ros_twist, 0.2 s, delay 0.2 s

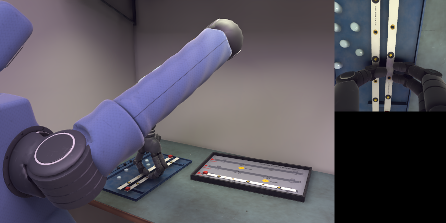R 696 -70 17, 0 -1 -100, -14 -99 1, 10, tips 0 -18 158, 15 15 160, -15 15 160. Base. Camera -411 -719 635, 86 44 -26, 44 -90 -3

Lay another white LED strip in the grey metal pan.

twist: {linear: {x: 0.014, y: -0.023, z: 0.107}, angular: {x: 0.00, y: 0.00, z: 0.00}}
gripper: {position: 0.000}
thumb: {thumb_x: 0.000, thumb_y: 0.009, thumb_z: -0.005}
index: {index_x: 0.000, index_y: -0.013, index_z: -0.002}
middle: {middle_x: 0.000, middle_y: -0.007, middle_z: -0.002}
cmd_vel: {linear: {x: 0.000, y: 0.000}, angular: {z: 0.00}}
